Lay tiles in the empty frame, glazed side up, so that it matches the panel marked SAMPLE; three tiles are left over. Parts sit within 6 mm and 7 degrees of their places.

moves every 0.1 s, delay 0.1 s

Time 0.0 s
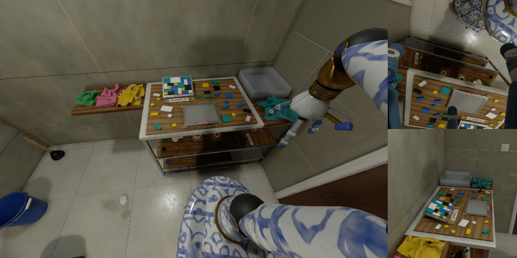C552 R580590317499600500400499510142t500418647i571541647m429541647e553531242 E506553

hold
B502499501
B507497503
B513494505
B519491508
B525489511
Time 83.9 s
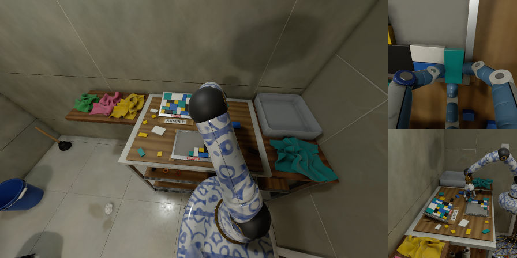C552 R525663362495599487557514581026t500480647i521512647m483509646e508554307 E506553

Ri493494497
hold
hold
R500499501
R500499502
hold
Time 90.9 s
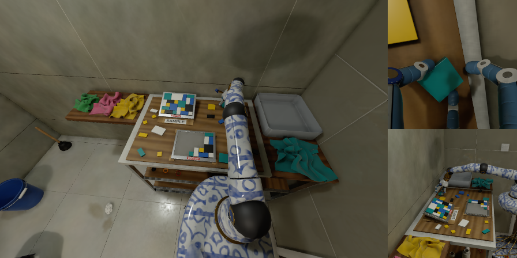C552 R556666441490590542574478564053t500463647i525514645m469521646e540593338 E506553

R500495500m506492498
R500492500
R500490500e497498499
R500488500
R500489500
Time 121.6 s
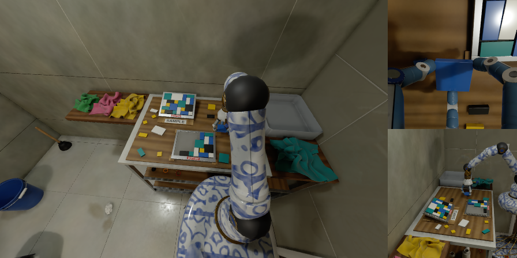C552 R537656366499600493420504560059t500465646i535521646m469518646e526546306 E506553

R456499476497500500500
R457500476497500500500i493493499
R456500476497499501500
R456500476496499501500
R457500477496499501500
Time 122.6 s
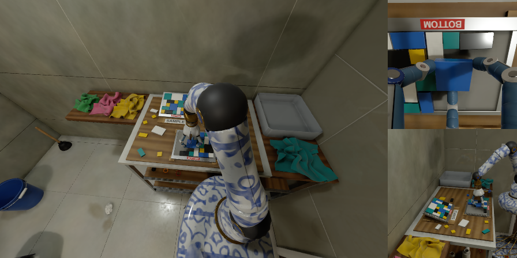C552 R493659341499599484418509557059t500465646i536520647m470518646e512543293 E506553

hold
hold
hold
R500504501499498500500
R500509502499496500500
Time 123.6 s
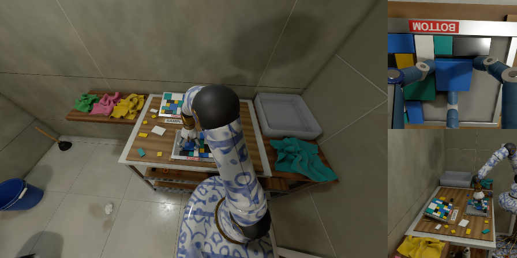C552 R492663342499598482416509554059t500465646i536520647m470518646e510545297 E506553

R501500499
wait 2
Rt500505499i494495498m503498499
Rt500502500i498498500m501499500
Rt500499500i501500500m499500500
Rt500499500i501501500m499501500
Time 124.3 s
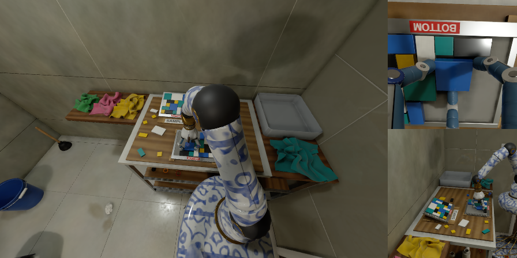C552 R493663341499598482416509554060t500464647i537521647m469518647e510545297 E506553

Rt500498500i502501500m498501500
Rt500498500i502501500m498502500
Rt500493500i505503500m494504500
Ri503502500m494503500
Ri501501500
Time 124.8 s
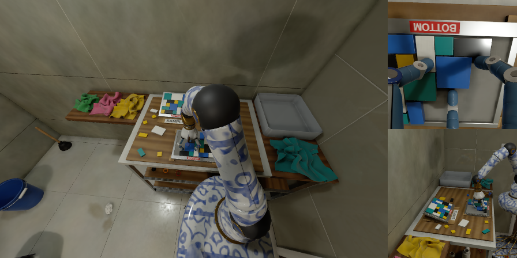C552 R493663341499598482416509554071t500458647i541523647m464521646e510545296 E506553

Ri498499500m497501500
R500499500t500499500
R500495500
R500490500
R500487500
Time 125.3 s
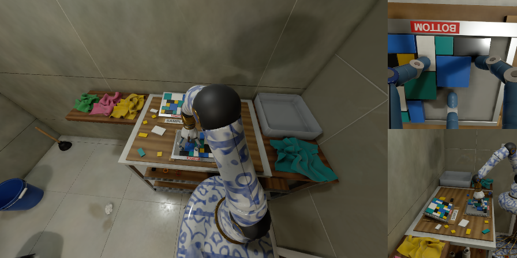C552 R493662341499598482416509554073t500456647i539522647m462522646e510545296 E506553

R500488500e500496493
R500492500
hold
hold
hold
R485496496502503499500t500506500i495497500m505497500
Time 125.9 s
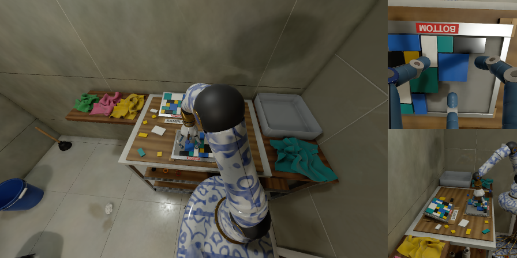C552 R492658341499598482416509554073t500456647i539522647m462522646e511543293 E506553

R469493493503506499500t500511500i490495500m510494500
R458493490505508499500t500512500i489494500m510494500
R451495489506510499500t500511500i490494500m510494500
R449497487505511499500t500504499i495497499m505497499
R449501487505511499500t500502500i498499500m501499500
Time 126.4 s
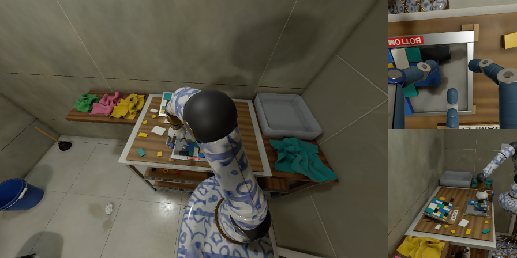C552 R472655337500599490425506566047t500469647i528516647m472516647e503543286 E506553

R450507488506511500500t500502499i497499499m502499499
R454513489506510500500t500507498i492496497m507496498e472514488
R463515492505508500500t500501500i498499500m501500500e474515490
R474514494503505501500t500504499i495497498m505497499
R487508497502503501500t500497502i503501502m498502502
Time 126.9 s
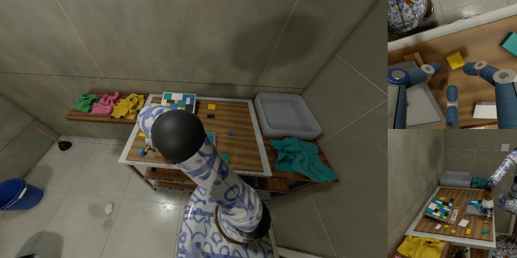C552 R449660331501600499439501579037t500473646i522513645m477513645e490550281 E506553

Rt500498501m498501501
R500500500
hold
hold
R501504500
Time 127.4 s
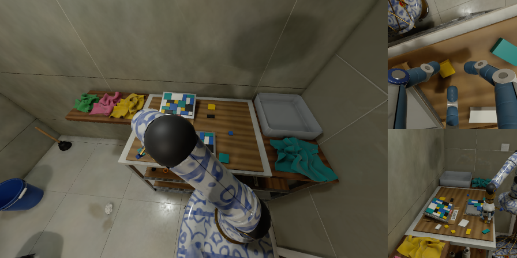C552 R446662331500600501440500580042t500471647i525514647m475514646e489551281 E506553

R501509499500501500500
R501512499
R501512500500501500500
R500510500
R500507500
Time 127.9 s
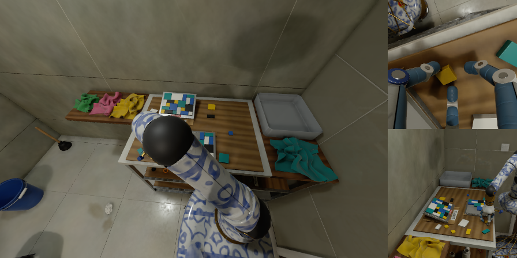C552 R447668330500600500441500581042t500471647i525514647m475514646e487553282 E506553

R500504500
hold
Ri501501500
hold
Rt500503500i497499500m502499500
Rt500508500i492496500m507496500
Rt500512500i490494500m510494500
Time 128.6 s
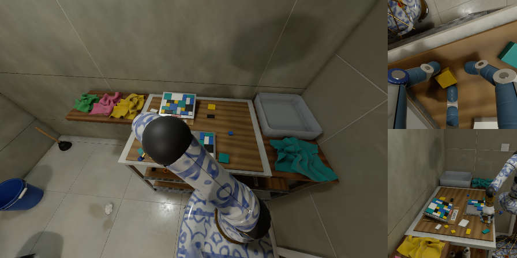C552 R446668330500600500441500581039t500472647i524514647m477514647e486553282 E506553

Rt500513500i489493500m510494500
Rt500501499i497498498m501499499
Rt500502497i493497496m505496496
R501501501i497498497m503495496
R502492500t500505498i496498498m506493497
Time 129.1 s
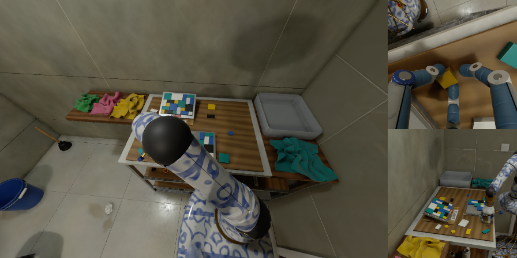C552 R447668330500600500441500581026t500478646i516510645m482513646e487553282 E506553

R505481500499501500500m504494498
R517475502497505501500
R530476504496508502500
R541486504495510502500
R545498504494510501500
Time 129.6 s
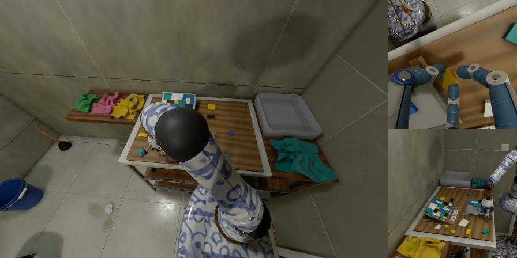C552 R458658332497600495450503587024t500479646i514508644m482512646e497545282 E506553

R539504504495507501500
R529506503497505500500
R516504501498503499500t500505499m504493498e501500502
hold
hold
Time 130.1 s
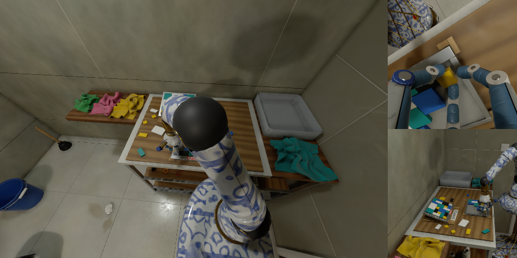C552 R471660333496599490458507590024t500479647i514508644m481512646e502544285 E506553

hold
R500503500499500499500
R500507500497501498500
R500509500497501498500
R500508500498500499500
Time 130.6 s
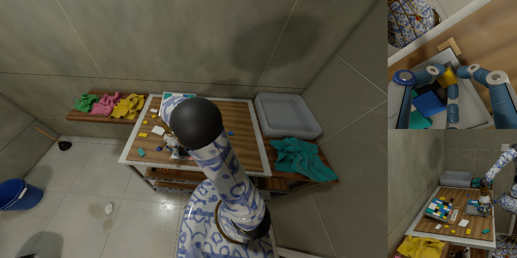C552 R471662333498599487459511591024t500479647i514508644m481512646e499546287 E506553

R500506499
R500504500
R500502500
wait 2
Rt500503499m502496499
Rt500499500m501500500
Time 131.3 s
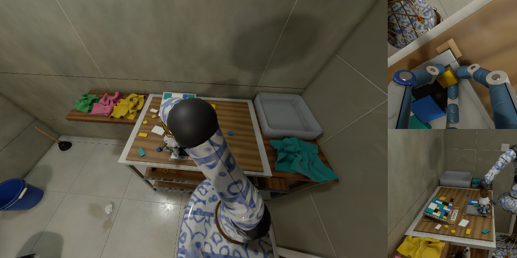C552 R471664332498599486459512590024t500479647i514508644m481512646e498547288 E506553

Ri501501500m499500500
Rt500498500i502501500m498501500
Rt500498500i503502500m497501500
Rt500497500i503502500m497501500
Rt500493499i507504501m493503500
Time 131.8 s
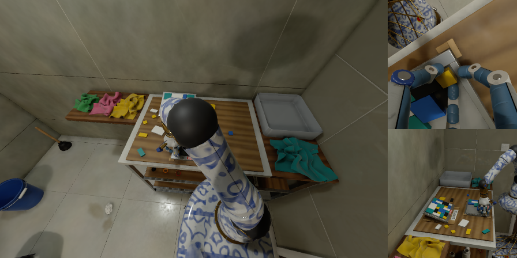C552 R471664332498599486459512590028t500476647i516509644m480513646e499547288 E506553

Ri507504502m492503500
Rt500497500i507504502m492503500
hold
Rm495502501
hold
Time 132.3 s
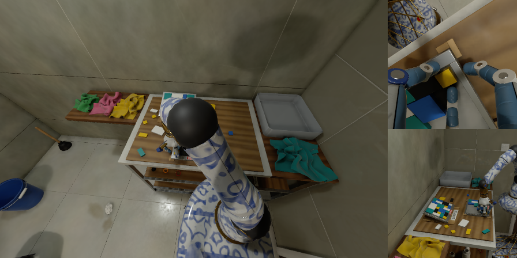C552 R471664332498599486459512590043t500471647i524514646m473515646e499547288 E506553

R500495500500501500500i501500501m497501501
R499485500
R492476500501505499500m502499501
R480473501502512498500m504498500
R468478502503517498500
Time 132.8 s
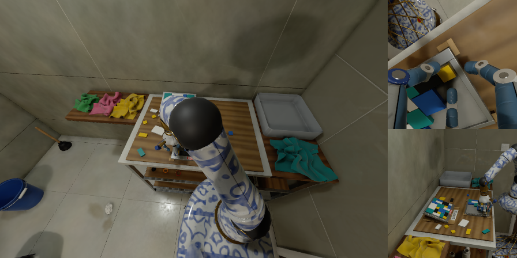C552 R468657333498599488465511593045t500471647i525514647m471516647e500544284 E506553

R460489503503518498500
R457497503503518498500
R455500503503518498500m501500500
R455502503503517499500e471521495
R456504503503517500500
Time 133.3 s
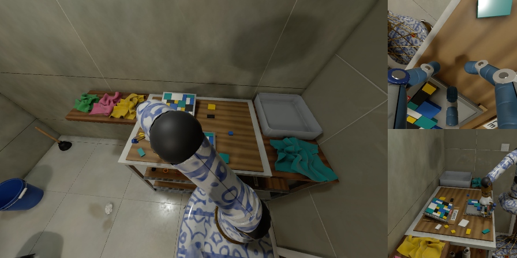C552 R446653334500600493499507600042t500471647i525514647m474515647e487552281 E506553

R456508502504518500500
R458514503504518500500
R463517502503516500500
R472518502502512501500
R482513501502508501500
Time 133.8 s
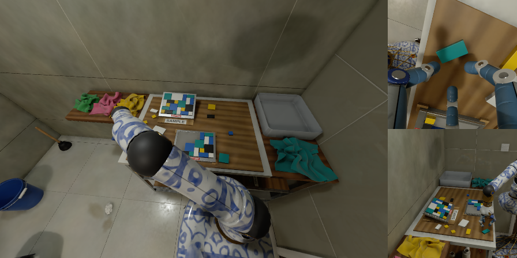C552 R424659335501600499530501595042t500471647i525514647m475515647e474567281 E506553

R492506501
hold
hold
hold
R500505500
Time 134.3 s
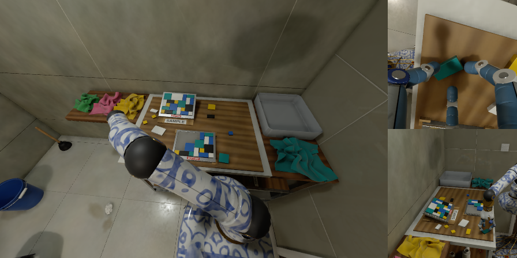C552 R420662336500600500535500594042t500471647i525514647m475515647e472569281 E506553

R500510499
R500512499
R500511500
R500510500
R500507500
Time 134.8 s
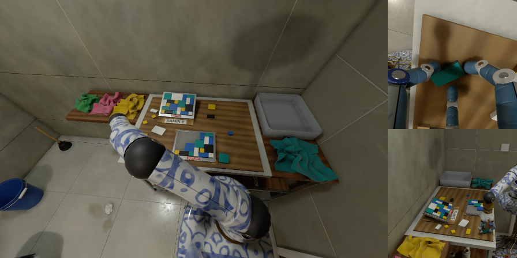C552 R420667336500600500535500594042t500471647i525514647m475515647e471572281 E506553

R500503500
hold
hold
Rt500506500i495497500m505497500
Rt500512500i490494500m510494500
Rt500513500i489494500m511494500
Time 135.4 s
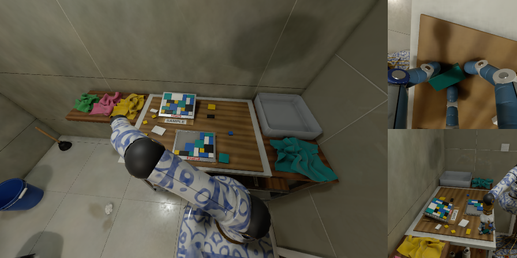C552 R420668335500600500535500594039t500472647i523513647m476514647e471572282 E506553

Rt500514499i488494499m511494499
Rt500504498i497498498m503498498
Rt500507496i493496495m507495495
R501498501i492495494m509495494
R501488501i492496496m508495496
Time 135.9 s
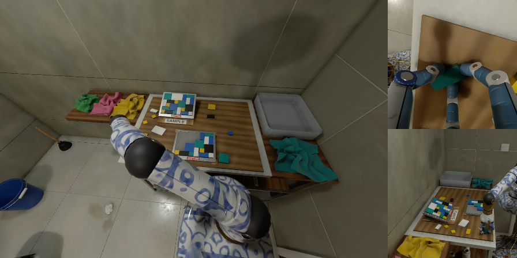C552 R420668335500600500535500594028t500478647i518510647m481511647e471572281 E506553

R506478501499496500500t500506498i494498498m507496497
R515473501497490500500t500505498i497499499m505495498
R525477502495486501500
R534487503494485501500t500505498i497499499m506493497
R539494504494484501500t500506498m507493497e519482508
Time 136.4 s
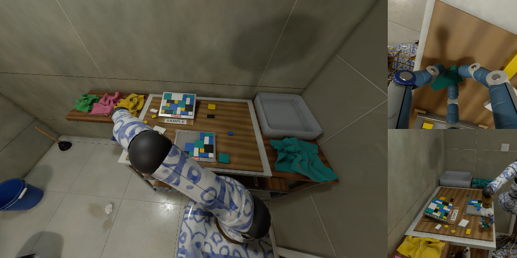C552 R428657336499600495519505598025t500479647i516509646m481512647e479561284 E506553

R540498504494484501500i496498498m507493496e518485508
R541500504494485502500i496498499
R541500504494485502500
R541500504495484502500t500506497m506493497
R541501503495484502500
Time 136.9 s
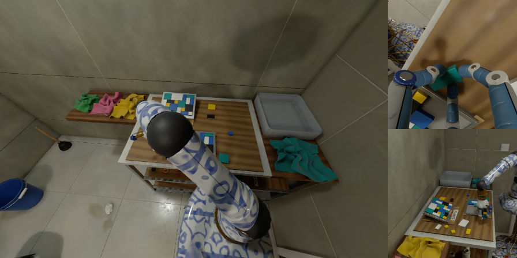C552 R451656338498599484489516598024t500479647i516509646m482511646e491553289 E506553

R540502503494485503500
R540504504494485503500
R536506503495487503500
R530506503496489502500
R520504502497493501500
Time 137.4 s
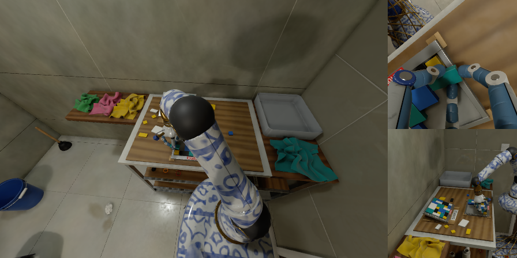C552 R471659340497597474462523589024t500480646i515509646m481510647e500550296 E506553

hold
R502500500
hold
hold
R498503500500497499500i498499499m507495496e494504500
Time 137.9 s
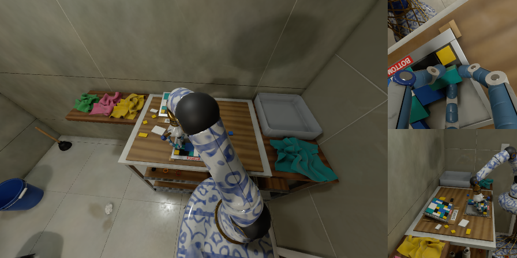C552 R475659340497596472458524587023t500480646i515509646m482510646e501550297 E506553

R497506500499494499500e491507502
R498507501499495499500
R499507500499497499500
R500506499
R499504500500499500500
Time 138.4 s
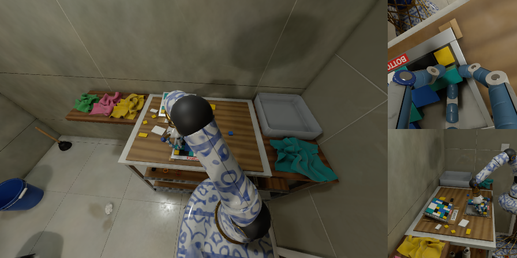C552 R474663340501596471452526584024t500480646i516509646m482511646e498554299 E506553

R500502500
R500501500
hold
hold
Rt500504499i499500500m505494498
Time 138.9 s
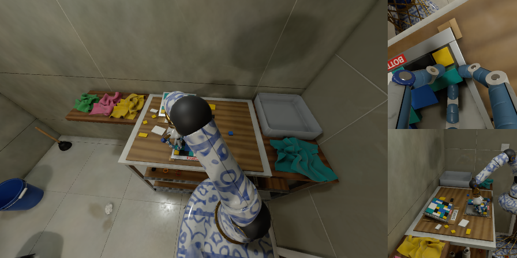C552 R474664340501596471451526583025t500479646i516509646m481512646e497554299 E506553

Rt500502500m502498500
Rt500499500i501500500m499500500
Ri501501500m499501500
Rt500498499i502501500m498501499
Rt500498500i503502500m498501500
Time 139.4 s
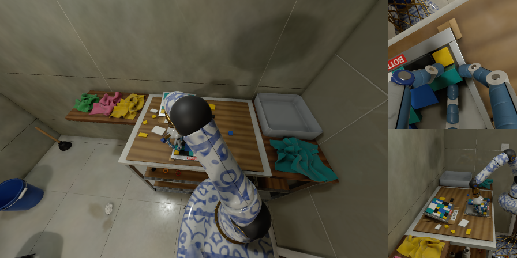C552 R474664340501596471452526583028t500477647i516509646m480513646e497554299 E506553

Rt500495500i506504500m495503500
Rt500496500i506504500m495502500
Ri505503501
Ri503502501m495502501
Ri502501501
Ri502501501m496501501
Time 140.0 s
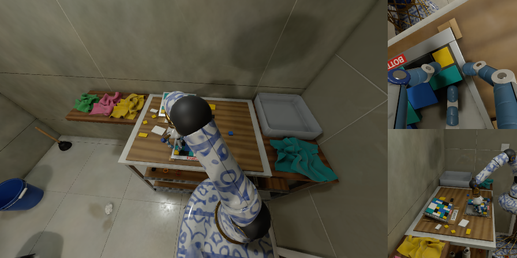C552 R474664340501596471452526583039t500472647i523513646m475514646e497554299 E506553

R500499499i503501500
R500490500500501500500m496502501
R498480502501502500500i501501500
R491474507505507500500m502499500
R484475513509512499500i499500500m504498500
R477483519510515500500
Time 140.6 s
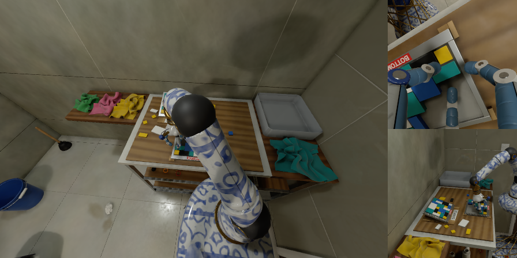C552 R471655342499597476458521588042t500472647i525514647m473515647e499550294 E506553

R472492523510515501500
R471498524510515501500
R471500524510515502500
R471500524510514503500
R471500525510515503500
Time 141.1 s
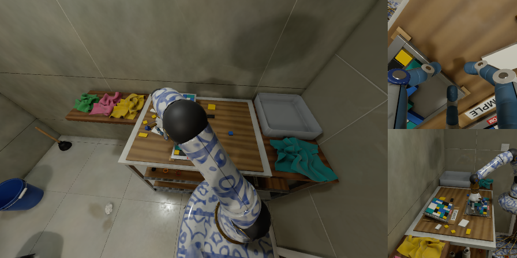C552 R456652356494600495485504599040t500472647i524514646m476514647e492554294 E506553

R471500525510515504500
R471500525510515505500
R470500525510515506500
R470501524509514506500e483518499
R471501525509514506500
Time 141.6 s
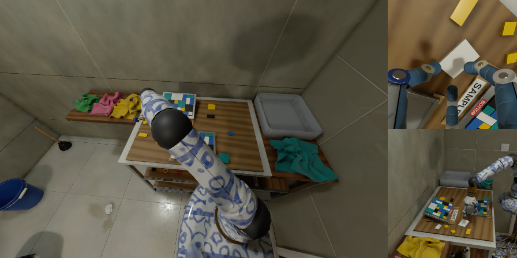C552 R441652368488598513512488599040t500472647i524514646m476514647e486561294 E506553

R471501525509515507500
R472503524509515508500
R471506524509514508500
R471511524509513509500
R473515523508513509500
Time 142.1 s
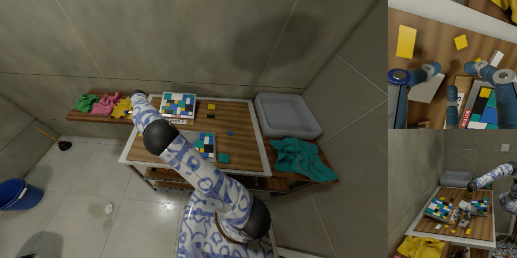C552 R423653384482593533543477587040t500472647i524514646m476514647e476577297 E506553

R478516520507511508500
R482516516506508507500
R491510509504505505500
hold
R500500500
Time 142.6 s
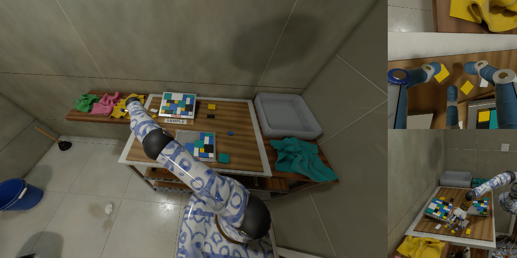C552 R414660392478587545559475577040t500472647i524514646m476514647e472587299 E506553

hold
R502499499
R512494491497500498500
R523488482495500497500
R532486474493500497500
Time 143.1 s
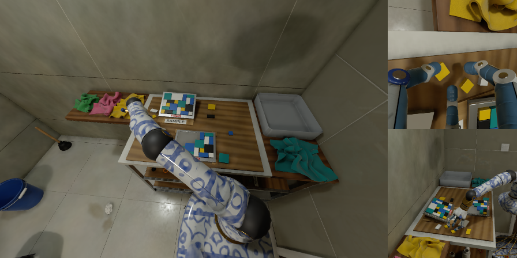C552 R417658389480588543559476577040t500472647i524514646m476514647e474580295 E506553

R537488470491500496500
R540493467491500495500
R541497466490500495500e513470483
R541499467490501495500
R541500466490501495500
